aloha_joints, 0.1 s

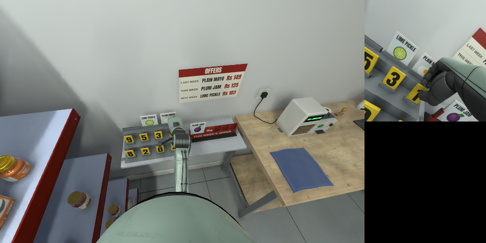R joints 6 4 112 10 -58 -11, 667 -11 138, 38 2 -93, 92 6 38, 19, tips 19 37 148, 28 75 150, 5 75 150, -16 75 146. Torso joints 774. Base. Head -6 49. Camera 107 -8 852, 65 -7 -75, -11 -99 0
[0.113, 0.076, 1.957, 0.178, -1.015, -0.184, 0.16, 0.019, 0.037, 0.148, 0.028, 0.075, 0.150, 0.005, 0.075, 0.150, -0.016, 0.075, 0.146, 0.774, 0.000, 0.000, 0.000, -0.110, 0.852]

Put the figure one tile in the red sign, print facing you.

[0.114, 0.067, 1.936, 0.185, -0.985, -0.193, 0.16, 0.019, 0.036, 0.148, 0.028, 0.075, 0.150, 0.005, 0.075, 0.150, -0.016, 0.075, 0.146, 0.774, 0.000, 0.000, 0.000, -0.111, 0.852]
